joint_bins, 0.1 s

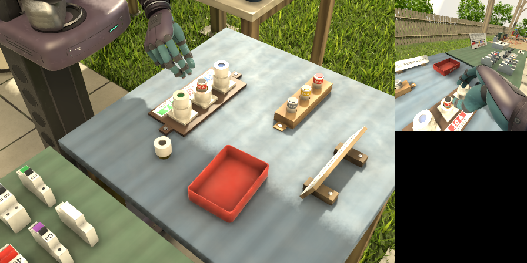R joints -47 22 -11 140 85 -54 18, 431 55 105, 61 2 -80, 37 -89 25, 33, tips 15 23 125, 24 71 125, 7 71 126, -10 40 66, -21 39 60. Torso joints 683. Camera 937 -513 659, -46 54 -71, 79 62 -5

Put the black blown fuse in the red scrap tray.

128 128 130 124 140 129 132 87 128 128 128 128 128 128 128 128 128 128 128 128 128 128 128 128
